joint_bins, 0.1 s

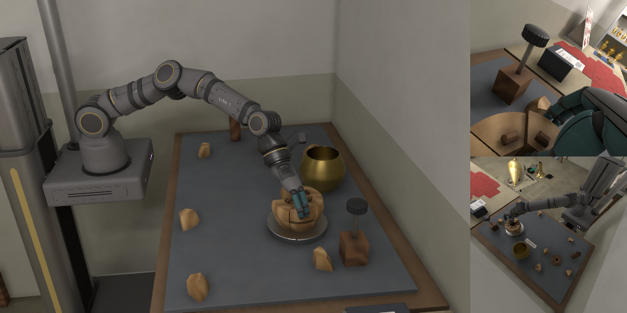R joints 4 62 -51 61 23 37 54, 589 -364 97, 25 -2 -97, 9 -100 4, 38, tips 13 13 105, 18 64 105, 4 64 105. Torso joints 459. Base. Camera 419 -1230 694, 2 89 -46, 100 -6 -5

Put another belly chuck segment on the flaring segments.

128 129 128 128 128 127 128 74 128 128 128 128 128 128 128 128 128 128 128 128 128
